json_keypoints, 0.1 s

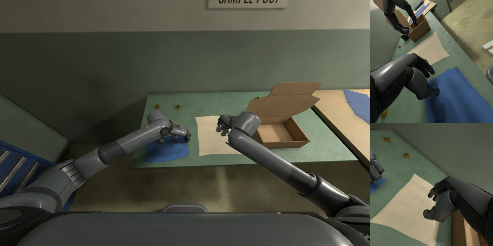R 496 -195 156, 1 2 -100, 100 1 1, 36, tips 17 21 123, 26 73 124, 6 73 125, -15 74 120. L 482 23 66, 0 0 -100, -21 98 0, 40, tips 17 -19 123, 26 -75 125, 6 -75 125, -15 -76 121. Base. Head 0 52. Camera 125 0 691, 61 0 -79, 0 -100 0
{"right": {"points": [494.7, -197.1, 276.4, 468.4, -195.3, 156.0, 524.5, -194.7, 156.8], "thumb": [17.1, 20.6, 123.4], "index": [25.9, 73.1, 124.5], "middle": [5.6, 73.4, 124.5], "ring": [-15.0, 73.7, 120.5]}, "left": {"points": [482.0, 22.9, 186.2, 475.9, 51.8, 66.1, 488.3, -6.5, 66.2], "thumb": [16.8, -18.6, 123.5], "index": [26.0, -74.6, 124.8], "middle": [5.6, -74.8, 124.6], "ring": [-15.2, -75.7, 121.1]}, "base": [0.0, 0.0, 0.000], "head": [0.001, 0.909]}

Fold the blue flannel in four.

{"right": {"points": [494.7, -197.1, 276.4, 468.3, -195.3, 156.0, 524.6, -194.7, 156.8], "thumb": [17.2, 20.4, 123.4], "index": [26.4, 73.1, 124.5], "ring": [-15.4, 73.7, 120.5]}, "left": {"points": [483.6, 15.1, 184.6, 478.7, 44.7, 64.6, 488.2, -14.4, 64.6], "thumb": [16.9, -18.2, 123.5], "index": [26.0, -74.3, 124.9], "middle": [5.6, -74.0, 124.2], "ring": [-15.6, -75.4, 121.1]}}
